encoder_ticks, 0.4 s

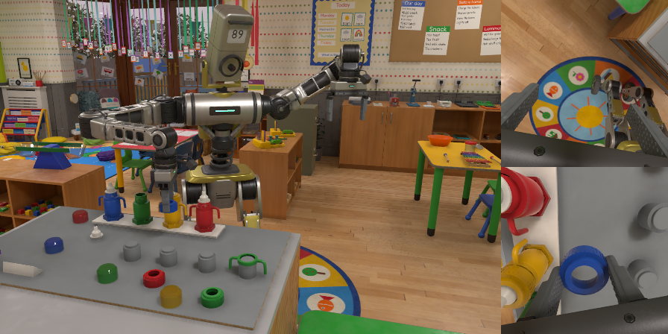R joints 85 53 -90 108 -94 87 -24, 428 -228 131, 1 0 -100, 98 -20 1, 53. L joints -1 118 20 105 123 -99 23, 337 386 370, 0 0 -100, 0 -100 0, 110. Torso joints 419. Base. Camera 1593 -222 571, -94 20 -27, 21 98 0
3012,2656,1027,3272,974,3037,1773,53,2039,3396,2280,3239,3447,916,2309,110,419,0,0,2048

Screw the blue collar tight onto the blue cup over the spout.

3021,2869,1046,3440,996,3058,1336,48,2040,3396,2280,3239,3446,916,2309,110,420,0,0,2048
